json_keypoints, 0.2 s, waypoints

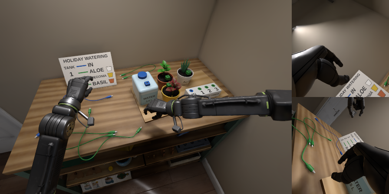R 471 -26 115, 20 28 -94, 41 85 34, 15, tips 12 20 105, 13 58 105, 5 37 62, -8 34 56, -18 33 50. L 532 211 251, 85 -4 -53, -52 20 -83, 14, tips 13 -21 105, 13 -58 105, 6 -37 62, -8 -33 55, -18 -34 49. Base. Head -1 48. Camera 133 -2 609, 67 -1 -74, -2 -100 0
{"right": {"points": [447.6, -59.4, 228.2, 464.1, -40.5, 109.6, 478.2, -11.1, 121.3], "thumb": [12.3, 20.4, 104.7], "index": [12.5, 58.2, 105.5], "middle": [5.4, 37.0, 62.4], "ring": [-8.0, 34.1, 55.5], "little": [-17.6, 33.2, 50.2]}, "left": {"points": [430.2, 216.0, 314.9, 522.9, 214.8, 236.7, 540.6, 208.0, 265.4], "thumb": [12.9, -20.7, 104.7], "index": [12.8, -58.3, 105.3], "middle": [5.7, -37.0, 61.7], "ring": [-8.3, -33.4, 55.3], "little": [-18.3, -33.6, 49.3]}, "base": [0.0, 0.0, 0.000], "head": [-0.018, 0.829]}

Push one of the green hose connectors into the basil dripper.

{"right": {"points": [435.2, -7.8, 213.1, 454.4, -14.6, 93.5, 470.4, 15.4, 99.4], "thumb": [12.4, 20.2, 104.7], "index": [12.4, 58.4, 105.4], "middle": [5.3, 37.0, 62.0], "little": [-17.3, 33.2, 49.9]}, "left": {"points": [430.3, 216.1, 314.9, 522.9, 214.8, 236.7, 540.6, 208.0, 265.4], "thumb": [12.9, -20.5, 104.8], "index": [12.5, -58.8, 105.7], "middle": [5.6, -37.2, 61.2], "ring": [-8.3, -33.2, 55.0], "little": [-18.1, -33.6, 49.2]}, "base": [0.1, 0.1, 0.000]}
